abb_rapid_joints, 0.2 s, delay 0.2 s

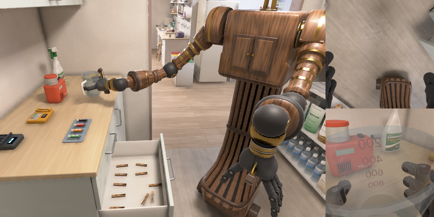R joints 15 39 70 139 67 -11, 550 -775 471, 20 -96 -19, -97 -22 12, 77, tips 0 -52 145, 23 40 147, 0 42 146, -23 44 147. L joints 50 0 60 0 -109 90, 699 236 450, 0 0 -100, 0 -100 0, 126, tips 0 76 145, 23 -74 147, 0 -74 147, -23 -74 147. Torso joints 781. Camera 1178 305 922, -69 -56 -46, -64 77 2
T_ROB_R: MoveAbsJ [15.2,38.6,70.3,138.7,66.6,-11.2], vmax, fine, tool0;
T_ROB_R: g_MoveTo 76.7;
T_ROB_R: Set_thumb [0.0,-52.2,144.6];
T_ROB_R: Set_index [23.0,40.1,146.7];
T_ROB_R: Set_middle [0.0,42.2,146.3];
T_ROB_R: Set_ring [-23.0,44.1,146.8];
T_ROB_L: MoveAbsJ [49.9,-0.1,59.5,-0.1,-109.1,90.1], vmax, fine, tool0;
T_ROB_L: g_MoveTo 126.1;
T_ROB_L: Set_thumb [0.0,75.8,144.9];
T_ROB_L: Set_index [23.0,-74.1,146.5];
T_ROB_L: Set_middle [0.0,-74.1,146.5];
T_ROB_L: Set_ring [-23.0,-74.1,146.5];
Set_torso [781.3];

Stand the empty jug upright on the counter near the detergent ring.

T_ROB_R: MoveAbsJ [16.2,40.9,64.6,145.7,61.5,-4.5], vmax, fine, tool0;
T_ROB_R: g_MoveTo 61.5;
T_ROB_R: Set_thumb [0.0,-31.8,145.3];
T_ROB_R: Set_index [23.0,26.1,145.3];
T_ROB_R: Set_middle [0.0,28.3,144.5];
T_ROB_R: Set_ring [-23.0,29.0,144.9];
T_ROB_L: MoveAbsJ [50.0,-0.1,59.4,-0.1,-109.1,90.1], vmax, fine, tool0;
T_ROB_L: Set_thumb [0.0,76.0,144.9];
